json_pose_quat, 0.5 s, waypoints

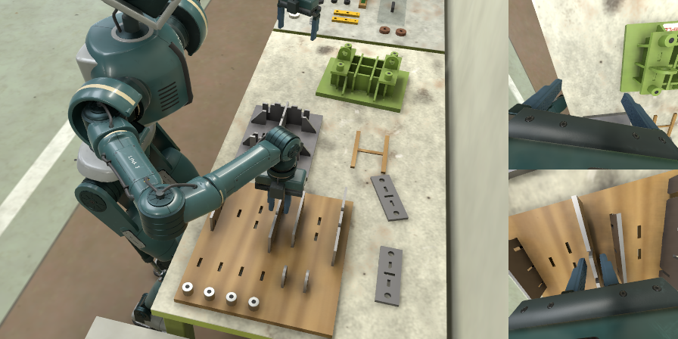R 446 -200 916, 0 1 -100, 100 0 0, 26. L 360 440 1019, -1 1 -100, 93 -36 -1, 110. Base. Camera 589 -1012 1875, -17 68 -71, 97 25 0
{"right": {"position": [0.446, -0.200, 0.916], "rotation": [0.003, -0.706, -0.708, -0.004], "gripper": 0.026}, "left": {"position": [0.360, 0.440, 1.019], "rotation": [0.005, -0.825, -0.565, 0.000], "gripper": 0.110}, "base": [0.000, 0.000, 0.000]}

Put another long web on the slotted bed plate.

{"right": {"position": [0.446, -0.200, 0.913], "rotation": [0.004, -0.706, -0.708, -0.004], "gripper": 0.000}, "left": {"position": [0.360, 0.440, 1.020]}}
